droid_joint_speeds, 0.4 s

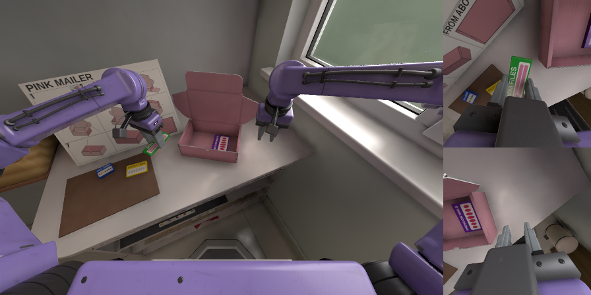R joints 148 31 42 107 -27 -82 83, 476 -154 120, 9 -2 -100, -17 -99 0, 30. L joints 114 58 79 109 -37 -115 64, 470 234 99, 1 -1 -100, -43 -90 0, 38. Torso joints 590. Base. Head 0 52. Camera 126 0 499, 62 0 -78, 0 -100 0

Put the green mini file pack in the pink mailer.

[0.00, 0.00, 0.00, 0.00, 0.00, 0.00, 0.00, 0.68, -0.09, -0.85, 0.02, -0.67, 0.04, 0.14, 0.41, 0.62, 0.000, 0.000, 0.000, 0.000, 0.00, 0.00]
